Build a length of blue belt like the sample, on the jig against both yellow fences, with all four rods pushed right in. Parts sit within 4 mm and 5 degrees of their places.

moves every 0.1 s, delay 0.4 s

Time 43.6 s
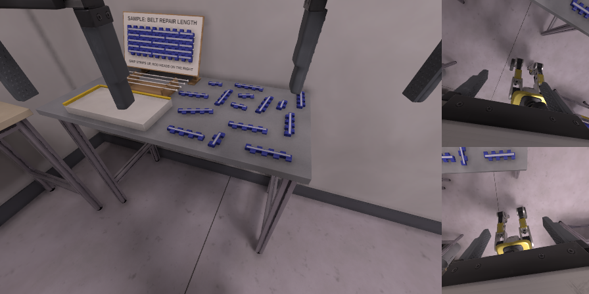C544 R538525291500600500599500486110e600484257 L462527290500600500599500486110e399480255 E508543

hold
R500497500 L500497500
R500491500e500491500 L500491500e500491500
R500483500e500482500 L500483500e500482500
R500477500e500478500 L500477500e500478500
R500475500e499478500 L500475500e501478499
R500476500e499479500 L500477500e501479499
R500480500e500480500 L500480500e500480500
R500483500e501481500 L500483500e499481501
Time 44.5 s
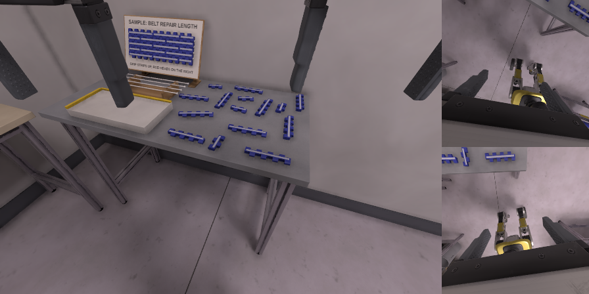C544 R538524291500600500599500486110e600483257 L462526290500600500599500486110e399480255 E508543

R500488500e502483501 L500488500e499483501
Re501491500 L500495500
hold
hold
hold
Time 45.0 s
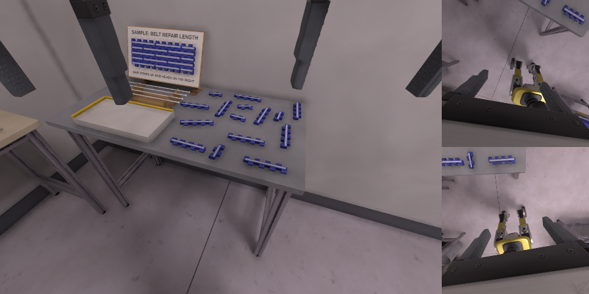C544 R538525291500600500599500486110e600484257 L462527290500600500599500486110e399480255 E508543

hold
B500500501
B500500507
B501500516
B501500527
L499500500 B502500537
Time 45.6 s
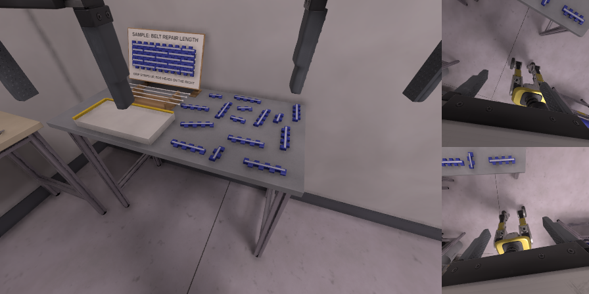C544 R538525291500600500599500486110e600484256 L462527290500600500599500486110e399480255 E508543

R499500500 B502500546
B503500554
B503500562
B503500568
B503500573
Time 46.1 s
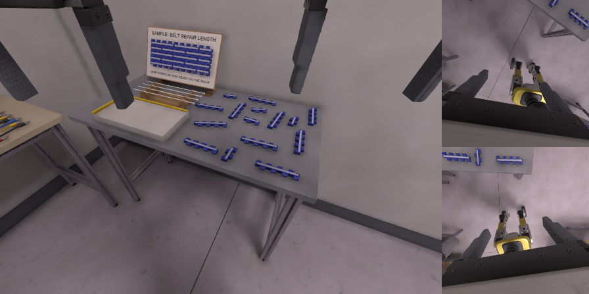C544 R538525291500600500599500486110e599484257 L462527290500600500599500486110e399480255 E508543

R499500500 L499500499 B504501576
B504501578
B504500579
B503500579
B503500577
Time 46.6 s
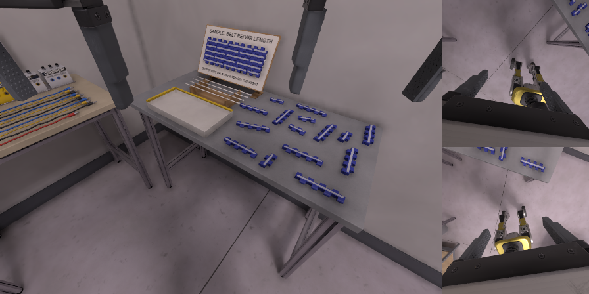C544 R538525291500600500599500486110e599483257 L461527290500600500599500486110e399480255 E508543

B504500573
B504500568
B503500562
B502500555
B502500548
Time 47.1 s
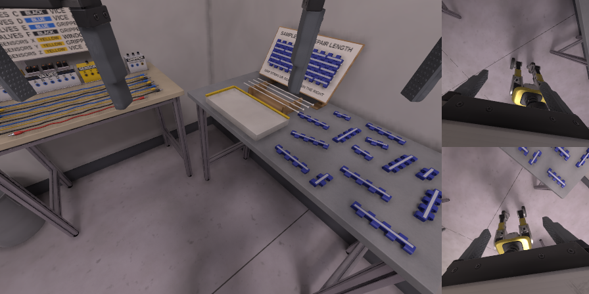C544 R538525291500600500599500486110e600483254 L461527290500600500599500486110e400480257 E508543

L501500500 B502501539
R501500500 L501500501 B502500529
B501500519
hold
L501500500 B503500501
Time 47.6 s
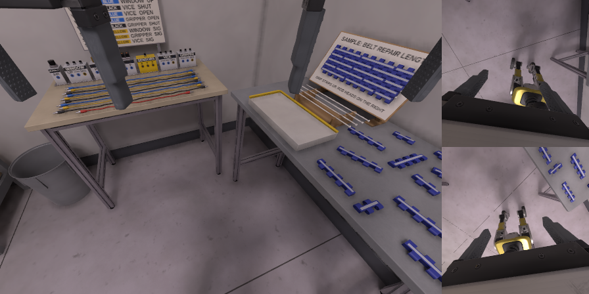C544 R538525291500600500599500486110e600483255 L462527290500600500599500486110e399480256 E508543

R501500500 B510500500
L501500501 B520500500
B529500500
B537500500
R500500501 B544500500
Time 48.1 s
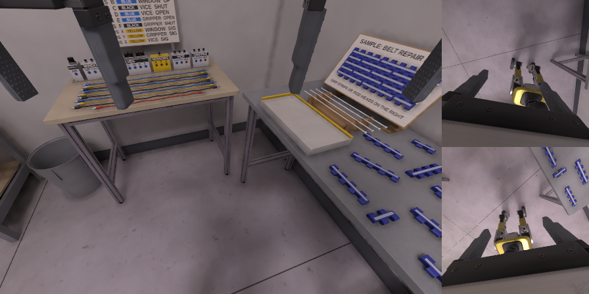C544 R538525291500600500599500486110e599484256 L462527290500600500599500486110e399480254 E508543

L500500501 B551500500
B557500500
B561500500
B565500499
B567500499
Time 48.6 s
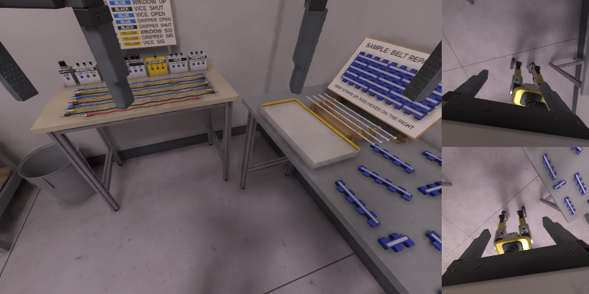C544 R538525291500600500599500486110e600484257 L462527290500600500599500486110e399480255 E508543

B569500500
B569500500
B568500499
B566500499
B563500500
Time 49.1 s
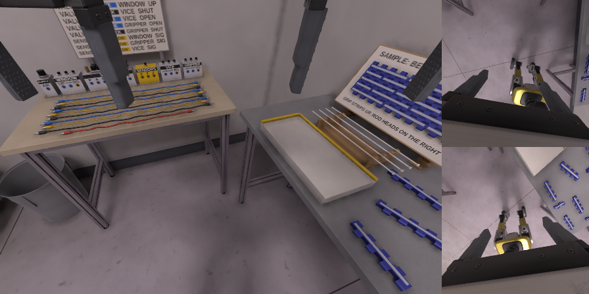C544 R538525291500600500599500486110e599484253 L462527290500600500599500486110e399480251 E508543

B558500500
B553500500
B547500500
B540500500
B532500500
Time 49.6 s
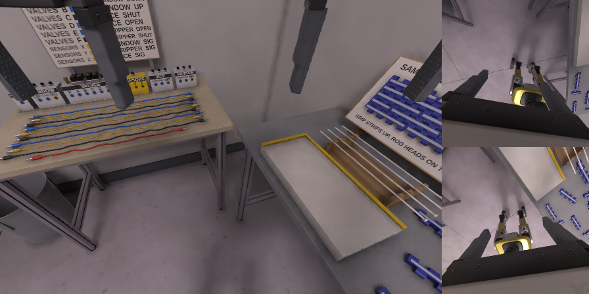C544 R538525291500600500599500486110e600484256 L462527290500600500599500486110e399480255 E508543

B524500500
B515500499
hold
B502500493
B502500480
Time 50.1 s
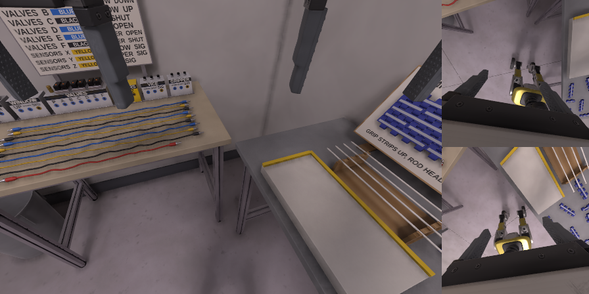C544 R538525291500600500599500486110e599484255 L462527290500600500599500486110e399480254 E508543

B503500465
B504500452
R501500499 L501500500 B506500441
R501500499 L501500500 B507499434
B507499430
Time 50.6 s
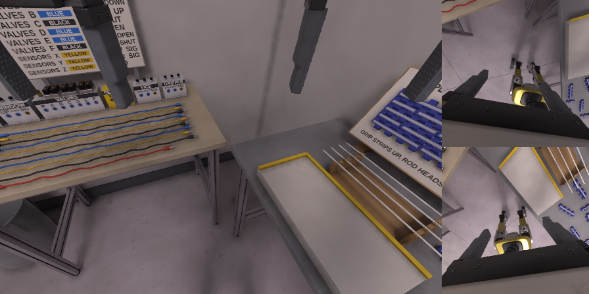C544 R538525291500600500599500486110e600484256 L462527290500600500599500486110e399480255 E508543

B507500430
B506500433
B505500441
B504500451
B503500464
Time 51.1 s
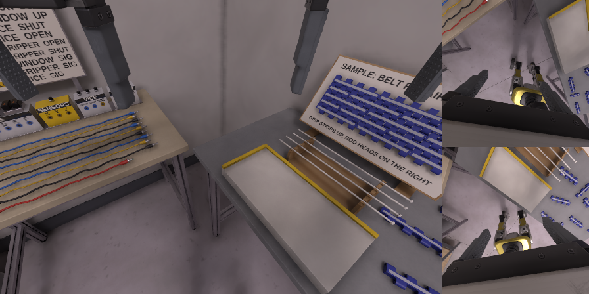C544 R538525291500600500599500486110e599484259 L462527290500600500599500486110e398479252 E508543

B502500478
hold
R499500500 L499500499
hold
hold
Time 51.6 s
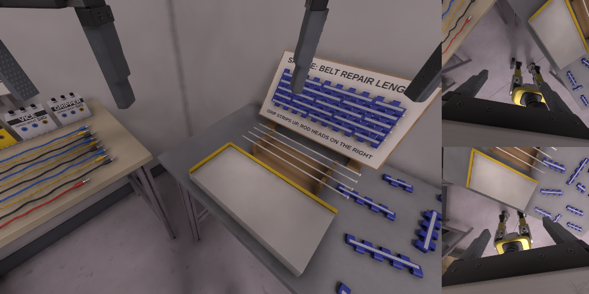C544 R538525291500600500599500486110e600484257 L462527290500600500599500486110e399479255 E508543

hold
hold
E488502
E462507
E429514
E400519
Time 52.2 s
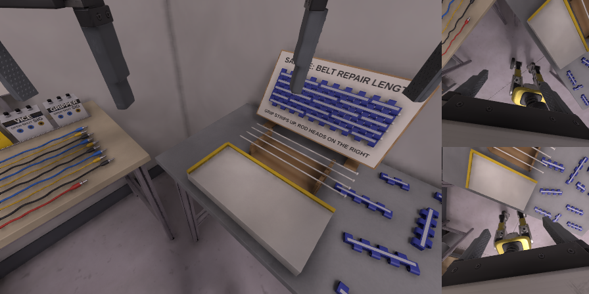C544 R538525291500600500599500486110e600484256 L462527290500600500599500486110e399480255 E508543

E385522
E388521
E409517
E444510
hold
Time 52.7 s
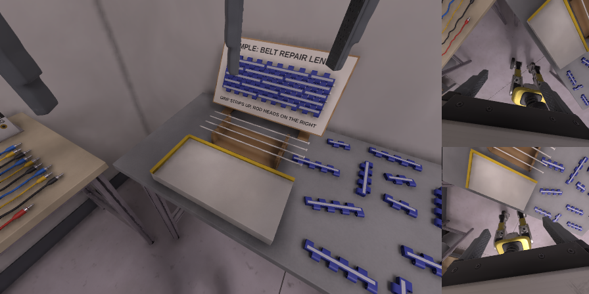C548 R511523300500600500597500523110e581482291 L440525271500600500597500523110e395478216 E487548

hold
hold
hold
hold
hold
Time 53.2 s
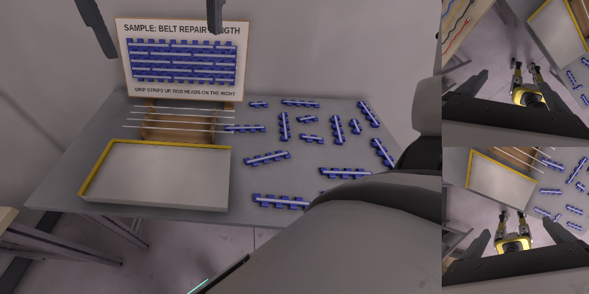C551 R487522300500600500585500553110e556480313 L429523250500600500585500553110e404476183 E468551

hold
R500500499499501500500
R499501496497502501500
R497502493494504503500
R495502489491507504500
R494501485488509504500
R492500481484512504500
R490498477480515504500
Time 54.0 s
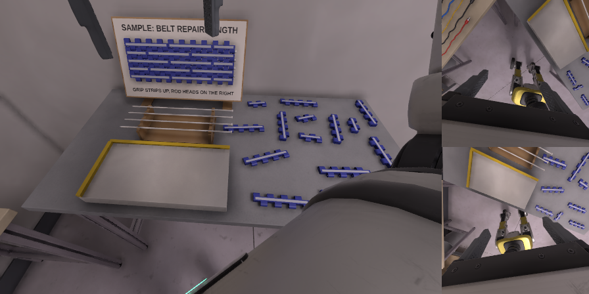C551 R486522298498600495587504550110e557481314 L429523250500600500585500553110e404476183 E468551

R489495475477517504500
R488490474474520504500
R487484474470523502500
R486478475465525499500
R485471479461526496500
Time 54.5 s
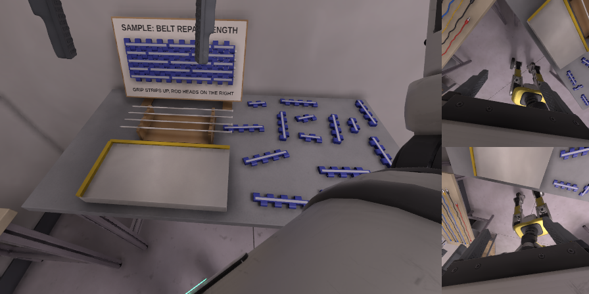C551 R481521287486593466595523522110e559486317 L429523250500600500585500553110e404476183 E468551

R484464485458527493500
R484458492454527490500
R484454503449527487500
R484452516445526484500
R485453529442524481500
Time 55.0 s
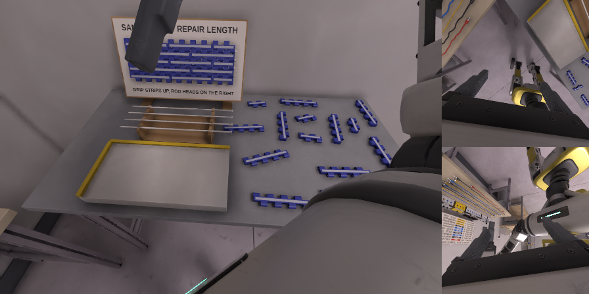C551 R473508275462556427591512461110e564494321 L429523250500600500585500553110e404476183 E468551

R486458543438521478500e516525504
R488465556434518477500e516526503
R491476567431516477500e517525501
R494489575429513477500
R498504579426510479500
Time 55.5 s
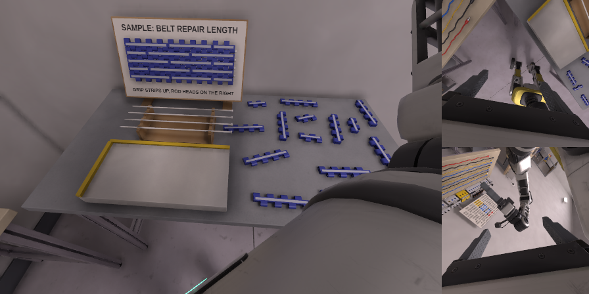C551 R465483286432492428557431454110e572505324 L429523250500600500585500553110e404476183 E468551

R507515575431508484500
R523510556451509493500
R537500537471511500500e531514483
R541498525481511502500e533511479
R539505523483510500500
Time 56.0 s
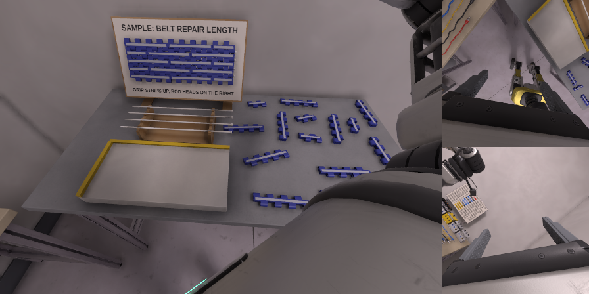C551 R463479326409462484521424561110e583517322 L429523250500600500585500553110e404476183 E468551

R536535542479515490500
R537569560474519480500
R541594567465520477500
R549606564457521479500
R559609554455524482500
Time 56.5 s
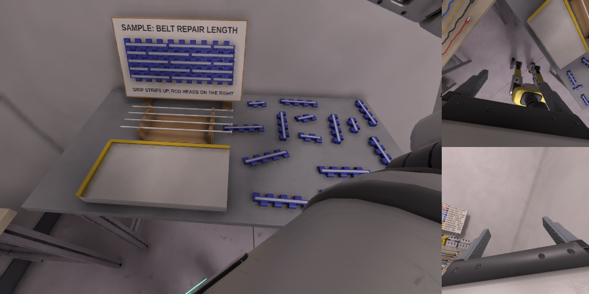C551 R483486345408469522535455582110e600524311 L429523250500600500585500553110e404476183 E468551

R568604540458527484500
R574595525461528485500
R578585512465529486500
R578574502469529486500e509494485 Le500500501
R576562494473527487500
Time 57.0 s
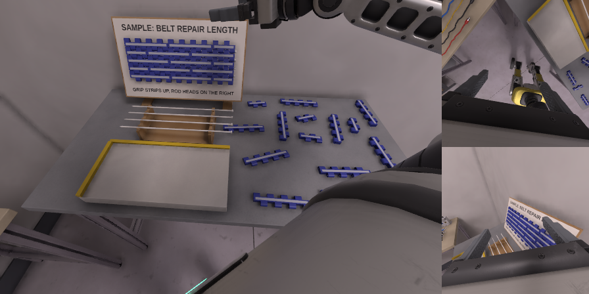C551 R512541376426535558562503578110e609529300 L429523250500600500585500553110e404476183 E468551

R573552487476526487500
R566540484480525488500
R557531483484522490500
R548523483487518491500
R540516485490515492500e502492494
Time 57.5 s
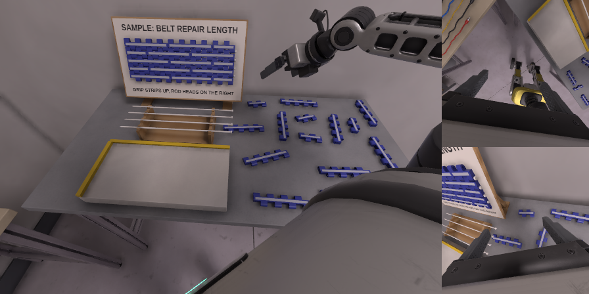C551 R558582375475583550596514524110e614526291 L429523250500600500585500553110e404476183 E468551

R531511488493512494500
R521507491495508495500
R511503495497504497500
R504501498
hold
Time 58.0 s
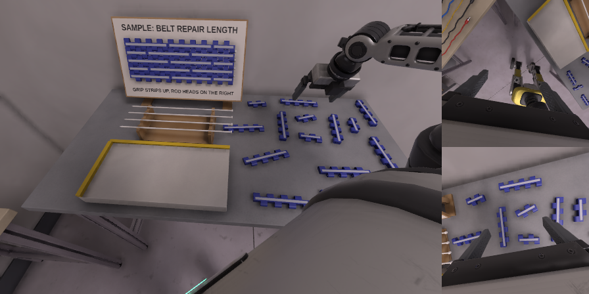C551 R579592368499593537600503494110e616523288 L429523250500600500585500553110e404476183 E468551

hold
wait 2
R499504512 L493503495
R499508526500500500474 L485506489
R498512536 L476510483
R498514542500500500460 L470513478
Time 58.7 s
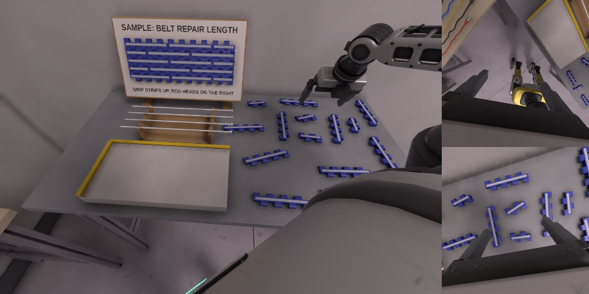C551 R582592366503594534600500491110e616523287 L429523250500600500585500553110e404476183 E468551

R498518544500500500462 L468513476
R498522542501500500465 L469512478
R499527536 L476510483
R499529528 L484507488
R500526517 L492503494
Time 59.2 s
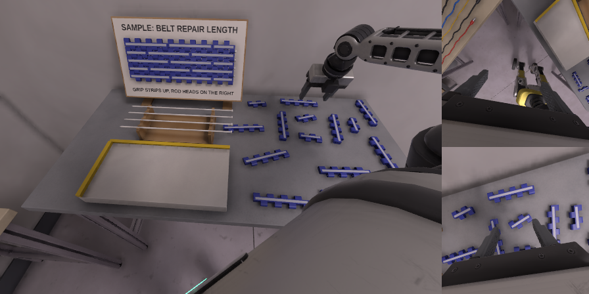C551 R582598383503594533600500491048e607531302 L418528242500600500585500553110e396490172 E468551

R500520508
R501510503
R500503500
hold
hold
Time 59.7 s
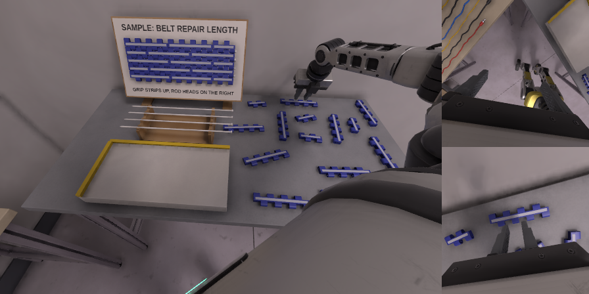C551 R581613398503594534600500490027e597540313 L408532235500600500585500553110e393499168 E468551

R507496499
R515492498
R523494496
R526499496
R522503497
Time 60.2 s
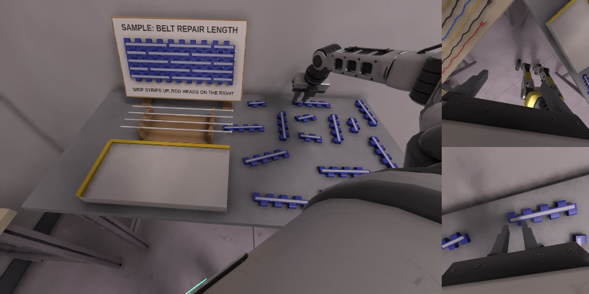C551 R581614398503594534600500491027e597540312 L408532235500600500585500553110e393499168 E468551

R514506497
R507504499500500499500
hold
R499500500
hold
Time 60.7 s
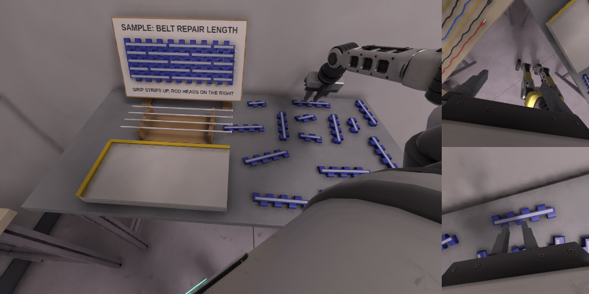C551 R593613396503594534600500491027e601539309 L408532235500600500585500553110e393499168 E468551

R500501500
R500507500
R499513500
R499514500
R500511500
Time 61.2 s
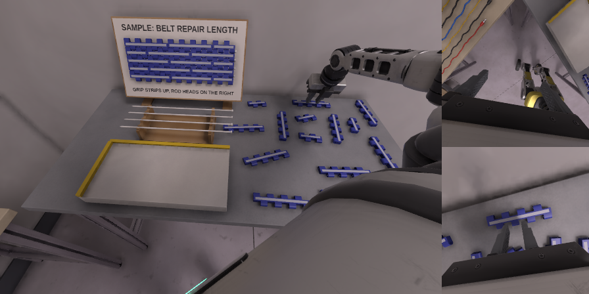C551 R594613396504594534600500491027e600539309 L408532235500600500585500553110e393499168 E468551

R500508500
R500504500
R500502500
hold
hold
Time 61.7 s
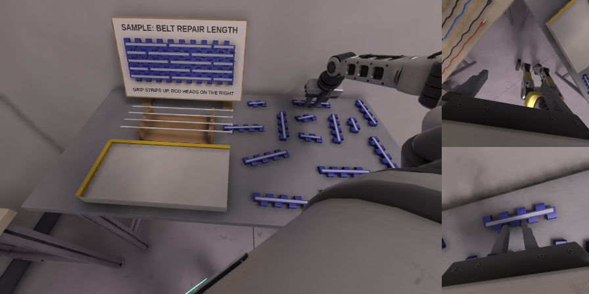C551 R593619396504594534600500490027e599541311 L408532235500600500585500553110e393499168 E468551

R500499500500499500474
hold
hold
hold
hold
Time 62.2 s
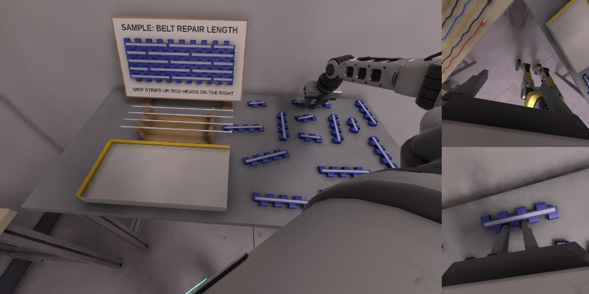C551 R593620396504594534600500491027e599542311 L408532235500600500585500553110e393499168 E468551

hold
R500486500
R496471499
R484464493
R469467487
R458477482
R452487480
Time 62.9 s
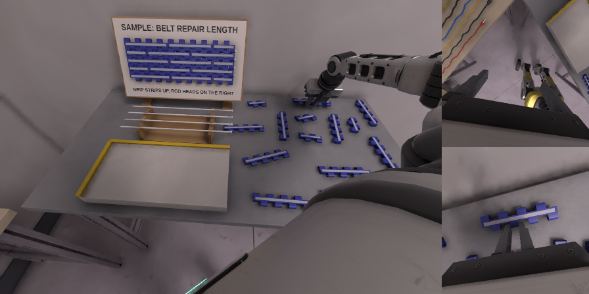C551 R593614396503594534600500491017e600539309 L408532235500600500585500553110e393499168 E468551

R450495479499500501500
R450498478
R449500478e493501508
R449500479
R449500479
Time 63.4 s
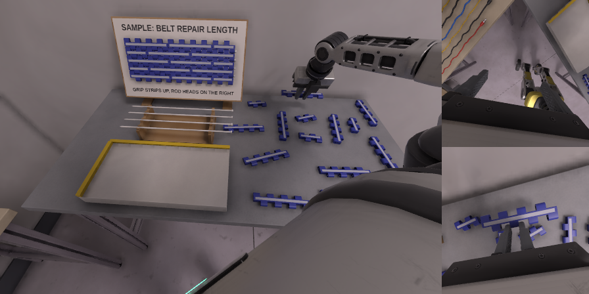C551 R568603385503594534600500491017e604535307 L408532235500600500585500553110e393499168 E468551

R449501478
R449500478500499500500
R450500478
R450500479
R449500479e469509519
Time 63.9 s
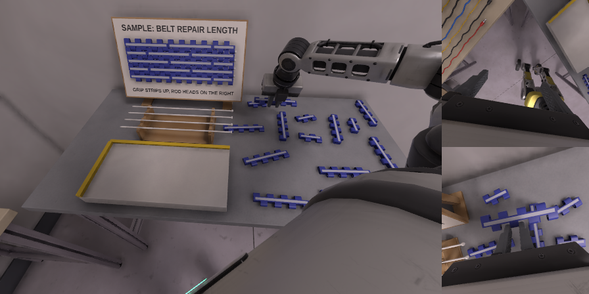C551 R543603374503594534600500491017e597538312 L408532235500600500585500553110e393499168 E468551

R449500479
R450500478
R450500478
R450500479
R449500478
